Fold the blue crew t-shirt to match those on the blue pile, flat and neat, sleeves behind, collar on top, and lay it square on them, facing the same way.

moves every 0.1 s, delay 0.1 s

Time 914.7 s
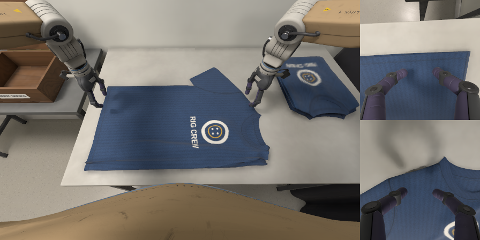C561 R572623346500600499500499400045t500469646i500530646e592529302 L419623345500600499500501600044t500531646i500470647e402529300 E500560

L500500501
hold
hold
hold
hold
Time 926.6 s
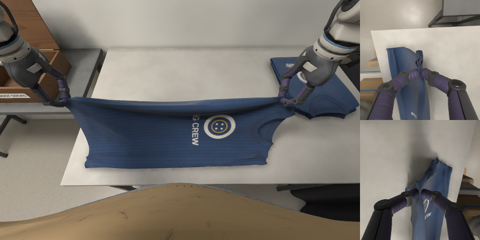C561 R573583315500600500500500400000t500491644i500508644e612497280 L419583314500600501500499600000t500509644i500493644e382499277 E500560

R500483474 L500483474e496486482
R501486474e505490484 L500486474
R501488475e503488483 L500488475
R500489475e504490485 L500489476
R500490477 L500490477
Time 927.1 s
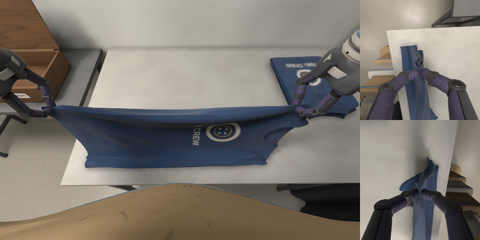C561 R573575301500600500500500400000t500491644i500508644e616491271 L419575300500600501500499600000t500509644i500493644e378493267 E500560

R500492481 L501492480
R500494484 L501494484
R500495486 L500495486
R500496488 L500496488
R501497489 L500496489
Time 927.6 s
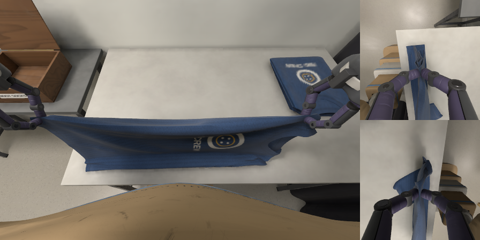C561 R573572292500600500500500400000t500491644i500508644e619490265 L419572292500600500500500600000t500509644i500493644e375493261 E500560

R501498493 L500497493
hold
L500499499
hold
hold
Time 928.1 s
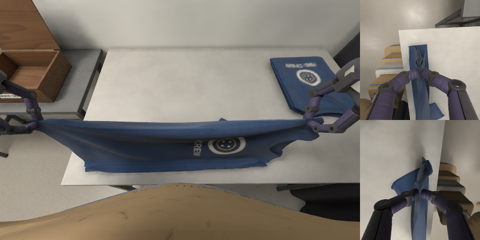C561 R573572290500600500500500400000t500491644i500508644e620490264 L419572290500600500500500600000t500509644i500493644e374493260 E500560

hold
hold
hold
hold
hold
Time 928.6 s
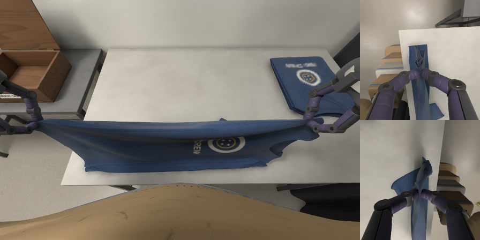C561 R573572290500600500500500400000t500491644i500508644e620490264 L419572290500600500500500600000t500509644i500493644e374493260 E500560

hold
hold
hold
hold
hold
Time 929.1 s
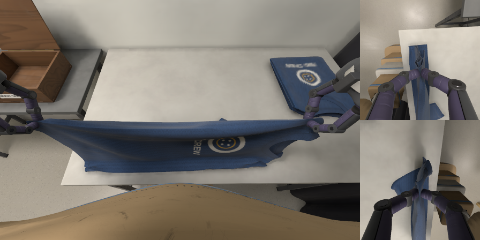C561 R573572290500600500500500400000t500491644i500508644e620490264 L419572290500600500500500600000t500509644i500493644e374493260 E500560

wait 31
R500500501 L500501502
R500502504 L500503505
R500504507 L500504506
R500505508 L500504507
R500505508 L500505508
R500505508 L500506508
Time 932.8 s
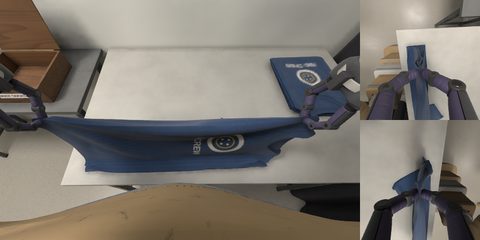C561 R573574293500600499500499400000t500491644i500508644e619491267 L419574293500600500500500600000t500509644i500493644e375494262 E500560

R500506509 L500506509
R500507510 L500506510
R500507510 L500506510
R500507510 L500507511
R500509512 L500509512
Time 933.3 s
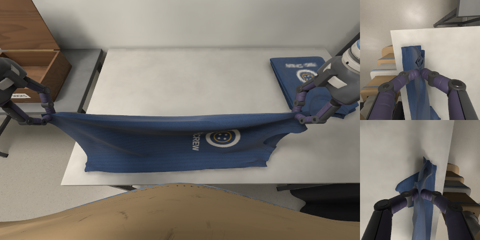C561 R573577298500600499500499400000t500491644i500508644e617493271 L419577298500600499500501600000t500509644i500493644e377495267 E500560

R500512513 L500512513e507502511
R501514514e493506512 L500514513
R501514514e493506512 L500514513
R500514513e493507513 L500514514
R500515513e493508513 L500515514
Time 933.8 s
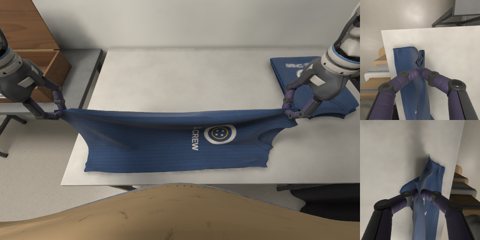C561 R573585306500600499500499400000t500491644i500508644e614496277 L419585306500600499500501600000t500509644i500493644e379497273 E500560

R500515514 L500515514
R500514513 L500514512
R500514512 L500514512
R500513512 L500513512
R500512512e495513511 L500512512e505512512
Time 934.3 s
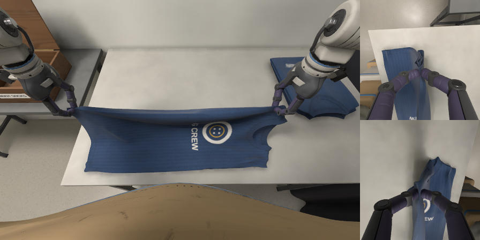C561 R573593314500600499500499400000t500491644i500508643e611500283 L419593313500600499500501600000t500509644i500493644e382501279 E500560

R500511511e497515511 L500511511e503515511
R500510509e497513509 L500511509e503513510
R500510509 L500510509
R500509508 L500509508
R500508507 L500507507
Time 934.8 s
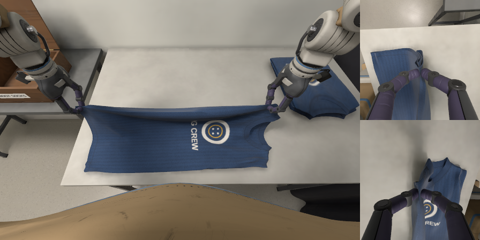C561 R573600320500600499500499400000t500491644i500508643e610506288 L419600319500600500500500600000t500509644i500493644e384507284 E500560

R501505504 L500504504
hold
hold
R500498498
hold
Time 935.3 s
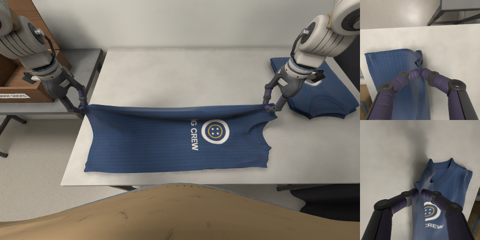C561 R573603322500600500500500400000t500491644i500508643e609508289 L419602322500600500500500600000t500509644i500493644e385509286 E500560

hold
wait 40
R500503500 L500503500
R500507502 L500507501e503509506
R500510503 L500510503e502513507
R500511503e498512506 L500511503e502513507
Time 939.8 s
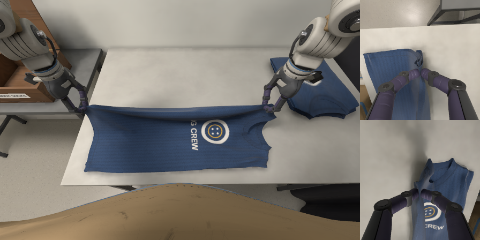C561 R573604323500600500500500400000t500491644i500508643e608509290 L419604322500600500500500600000t500509644i500493644e385510287 E500560

R500512504e498516507 L500512505e504511507
R500512507e496515507 L500512507e506510508
R500512510 L500512510
R500512512 L500512512
R500512513 L500512513
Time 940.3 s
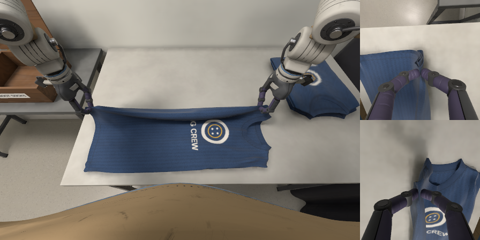C561 R573610326500600499500499400000t500491644i500508643e607515293 L419610325500600500500500600000t500509644i500493644e387515290 E500560

R500512514 L500512513
R500513514 L500513513e509518510
R500513514 L500513514
R500513514 L500514514
R500513513 L501513514
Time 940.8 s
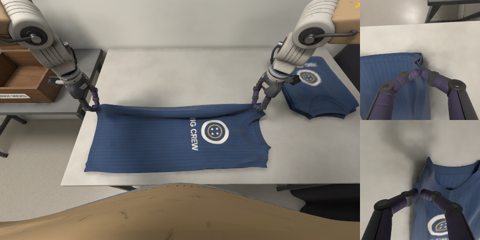C561 R573619334500600499500499400000t500491644i500508643e601520297 L418619334500600499500501600000t500509644i500493644e392523295 E500560

R501513513e489519507 L500512513
R500512513 L500512512
R500512511 L500512511
R500510510 L500510510
R500509508 L500509508
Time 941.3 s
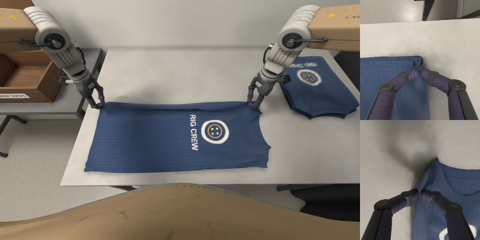C561 R573626342500600499500499400000t500491644i500508643e596528301 L418626341500600499500501600000t500509644i500493644e398528299 E500560

R500507507 L501507507
R500507505 L500506506
R500505504 L500505505
R500503502
L500500499
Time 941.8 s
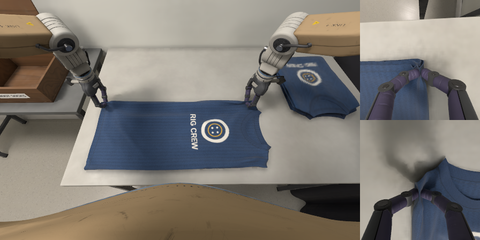C561 R573631346500600499500499400000t500491644i500508643e591532302 L419631346500600500500500600000t500509644i500493644e403532301 E500560

hold
hold
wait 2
R500498500t500522487i500468479 L500498500t500477487i500532479
R500497500t500509495i500484492 L500497500t500490495i500516491
R501497500t500493501i500505501 L500497501t500506501i500494501
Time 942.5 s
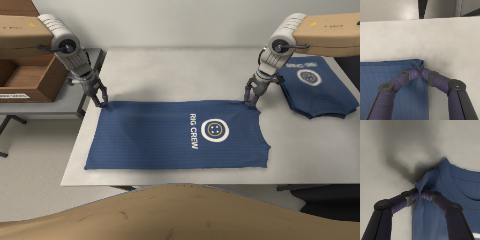C561 R572631347500600500500500400000t500491644i500508644e591532302 L419631346500600500500500600000t500509644i500493644e403532301 E500560

R501496500t500488502i500513503 L500497501t500512502i500486503
R500497500t500487503i500516503 Lt500514503i500484503
Rt500492502 Lt500509502i500489502
Rt500498501i500504501 Lt500502500i500496500
Rt500501500
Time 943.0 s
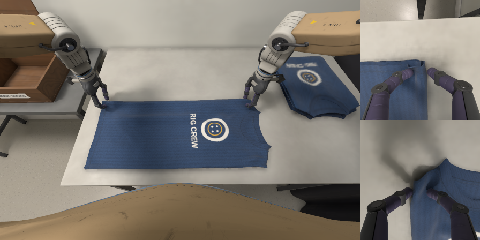C561 R573631347500600500500500400027t500478646i500521646e590532303 L418631347500600500500500600027t500523647i500479647e404532301 E500560

Ri500499500 Li500501500
hold
L501498498
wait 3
R500495498t500490500i500509500 L500495498t500509500i500491500
R500490498 L500490498
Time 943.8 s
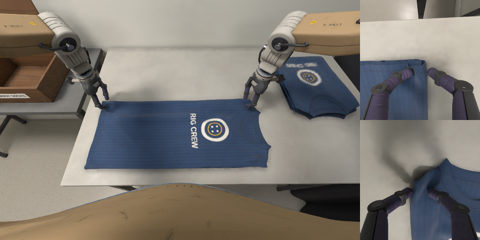C561 R573630347500600500500500400027t500478646i500522647e590532303 L419630347500600500500500600027t500522646i500479647e404532301 E500560

R500487498 L500487498t500507500i500492500
R500486498 L500486498
R500484499 L500484498
R500483497 L501482496
R496478493500496500500 L504478489500496500500
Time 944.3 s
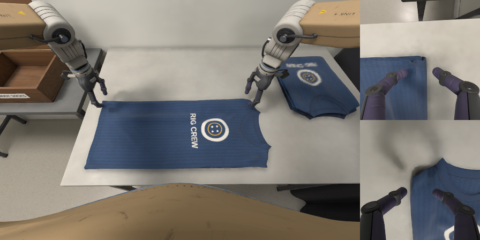C561 R572624347500600500500500400045t500469646i500530647e591528302 L419624347500600500500500600045t500531646i500470647e402528300 E500560

R493473488500492500500 L508474481500492500500
R492472486500491500500 L509472478500491500500
R492474487499492500500 L509473479499492500500
R493477489499493500500 L508477481499493500500
R495481491499494500500 L506482485499494500500
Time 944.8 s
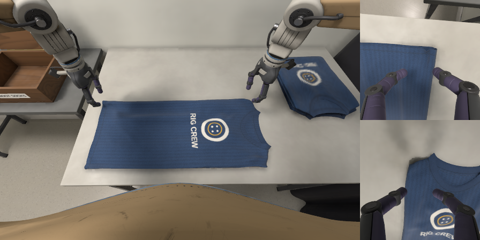C561 R569611343500600500513500401045t500469646i500531647e595519300 L423611338500600501487499599045t500531646i500469647e395520296 E500560

R497488494500496500500 L504488490499496500500
hold
hold
hold
B500500501
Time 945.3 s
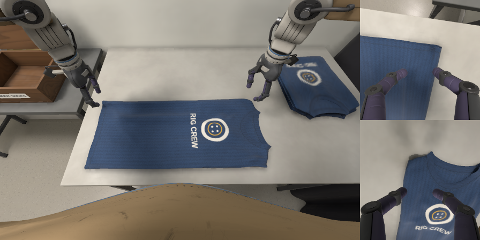C561 R568607341500600500518500402045t500469646i500531647e596516299 L424607335500600500482500598045t500531646i500469647e394518295 E500560

B499497508
B498491520
B496484535
B495478548
B494472560
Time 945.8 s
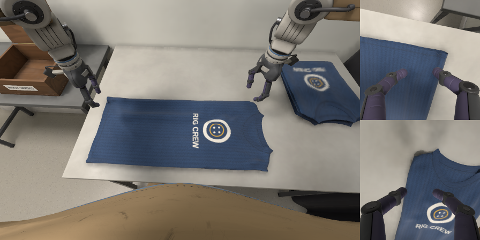C561 R568607341500600500518500402045t500469646i500531647e596515298 L424607335500600500482500598045t500531646i500469647e394518295 E500560

B493469568
B493467573
B493466575
R500499499 B493467574
B493469569
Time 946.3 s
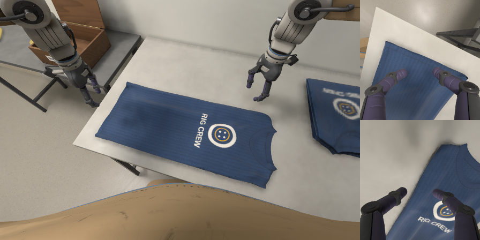C561 R568607341500600500518500402045t500469646i500531647e596516297 L424607335500600500482500598045t500531646i500469647e394518298 E500560

B494472561
B495478549
B496483537
B498490522
hold
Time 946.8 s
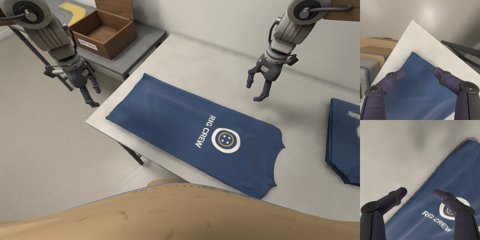C561 R568607341500600500518500402045t500469646i500531647e595516298 L424607335500600500482500598045t500531646i500469647e394518296 E500560

hold
hold
hold
hold
R496500499500497500500t500497500i500503500 L509499494500497500500t500504500i500497500
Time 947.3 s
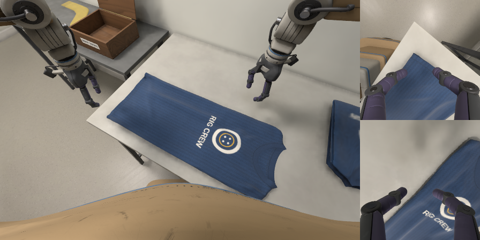C561 R568607341500600500518500402045t500469646i500531647e596516299 L424607335500600500482500598045t500531646i500469647e394518295 E500560

R490501500500494500500 L518501489500494500500
R487502500500492500500i500503500 L524502485500492500500i500497500e510498505
R486503500500491500500 L527502483500491500500e513496506
R485503500500490500500 L529502483500490500500e514499507
R484503500500490500500 L531502482500489500500
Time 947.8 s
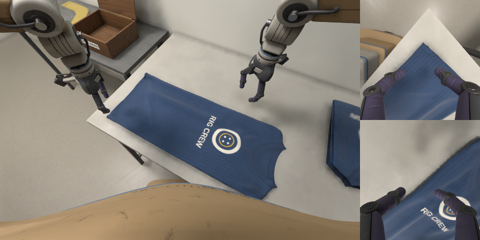C561 R562609341500600500530500405051t500466646i500534647e592516300 L435609329499600500470500595052t500535646i500466647e397517296 E500560

R483504501501489500500 L533502481500489499500
R482504501501488500500 L534503480500489499500
R481503501500488500500 L536503478499488500500e525498509
R480503501500488500500 L537503478500487500500e530496509
R480504501500487500500 L538503478500487500500e531501509
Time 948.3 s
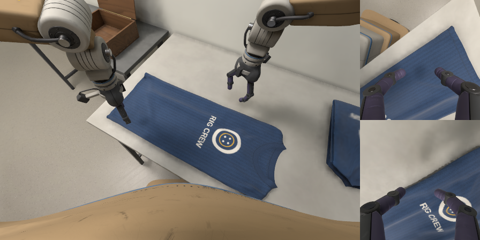C561 R552611343500600500550499413051t500466646i500534647e583517303 L453610319499600500451500587052t500535646i500466647e407518301 E500560

R480504501501486500500 L539504477500487499500e532505508
R479505501501486500500 L539504477500486499500e533508507
R479504501500487500500 L538503477500486500500
R479504501500487500500 L539503477500487500500e537506504
R480504501501488501500 L537503479500488499500e538500500
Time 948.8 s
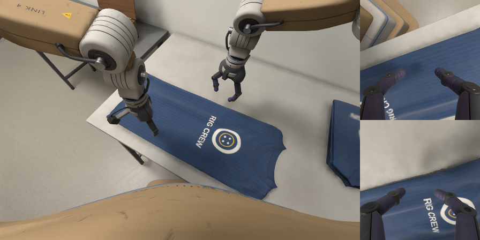C561 R542614344500600500568499426051t500466646i500534647e572519304 L471613309499600500432499574052t500535646i500466647e424520305 E500560

R482505501501489501500 L534505480500488499500e534502499
R485507501500490500500 L530508481500489500500e530507499
R487510501500491500500 L526511483499492500500e528513498
R490511501501493500500e487515501 L522513487500494499500e521513498
R492511500501495500500e490515501 L519513488500494499500
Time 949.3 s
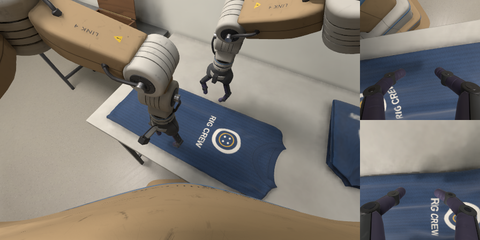C561 R533619345500600500582500442051t500466646i500534647e563523305 L490618298499600500419499558052t500535646i500466647e442523304 E500560

R492510500500495500500e487514500 L517512488500494499500
R492508500500495500500e487514499 L515510490500495500500
R494508500501496500500 L513509492501496500500
R496504499501497500500 L508505494
R499500499 L503501497
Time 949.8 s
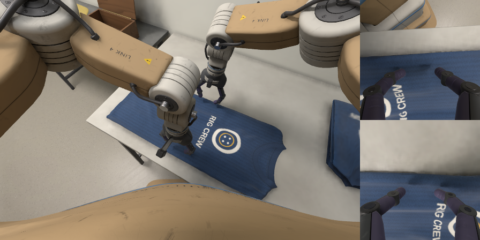C561 R529624346500600500586500449051t500466646i500534647e558529305 L498624293499600500414499550052t500535646i500466647e452529302 E500560

hold
R500499498
hold
hold
L499499499
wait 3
R500504498 L499504500
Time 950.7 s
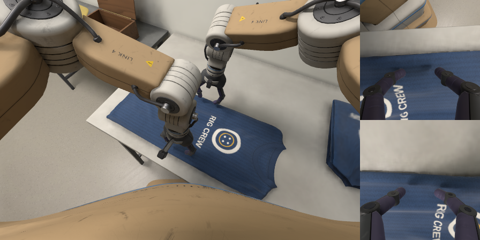C561 R529625346500600500587500450051t500466646i500534647e558529305 L498625293500600500414500550052t500535646i500466647e453529302 E500560

R500510498 L499510500
R499512498 L499512499
R499511498 L499512499
R499509498 L499509499
R500505499e496512499 L500505499
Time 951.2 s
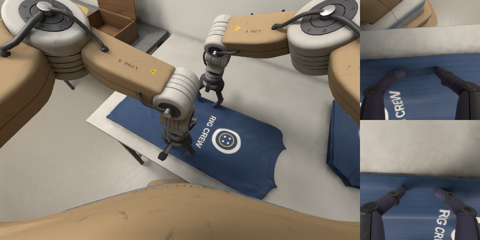C561 R529630346500600500587500450051t500466646i500534647e556533305 L498630293500600500414500550052t500535646i500466647e453533302 E500560

R500504498 L500504499
R501503498 L500504499
R500503498 L499504499
R500503498 L499503498
R500502498 L499502499
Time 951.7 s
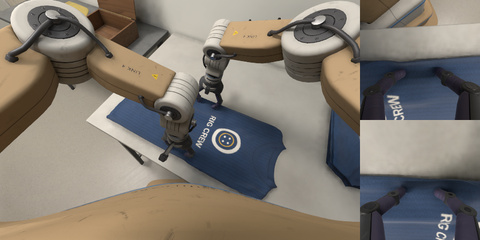C561 R529633346500600500587500450051t500466646i500534647e556537304 L498633294500600500414500550052t500535646i500466646e454535302 E500560

hold
hold
Rt500505500i500495500 Lt500495500i500505500
hold
Rt500506500
Rt500506500i500495500 Lt500495500i500504500
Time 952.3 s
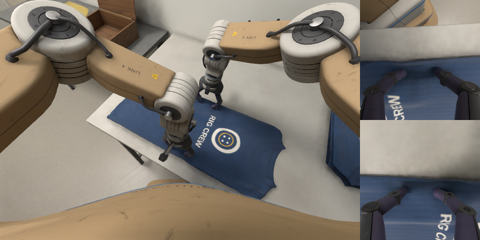C561 R529633347500600500587500450047t500468646i500532646e555537305 L498633294500600500414500550048t500532646i500468646e454535302 E500560

Rt500506499i500495500 Li500504500
Rt500506499 Lt500495500
Rt500505500i500495500 Lt500495500i500504500
Rt500504500
Rt500504500i500495500 Lt500496500i500504500
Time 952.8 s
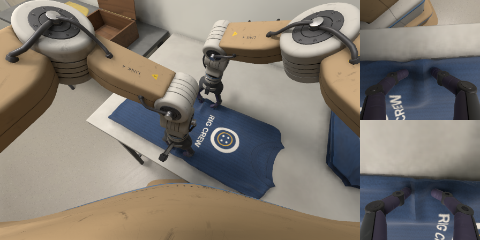C561 R529633347500600500587500450035t500476646i500528646e555537305 L498633294500600500414500550039t500527646i500471646e454535302 E500560

Rt500505500 Lt500496500i500499500
Ri500496500 Lt500496500
Rt500505500i500499500 Lt500496501i500498501
Rt500505500i500501500 L500501498t500496500
Rt500505500 Lt500495500
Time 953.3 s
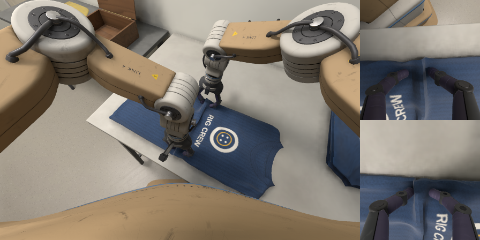C561 R529633347500600500587500450026t500481646i500524646e555537305 L498633294500600501414499550034t500522646i500472646e454535302 E500560

Rt500505500 Lt500495500
Rt500505500i500501501 Lt500495500
Rt500505500 Lt500496500
Rt500505500 Lt500496500
Rt500505500 Lt500496500
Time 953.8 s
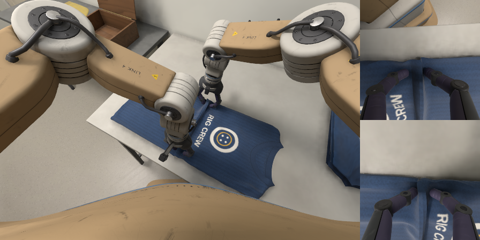C561 R529633347500600500587500450020t500489646i500525646e556537305 L498633294500600501414499550026t500515646i500472646e454535302 E500560

Rt500505500 Lt500496500
Rt500505500 Lt500496500
Rt500506500 Lt500496500
Rt500506500 Lt500496501
Rt500503498i500495499 Lt500496501
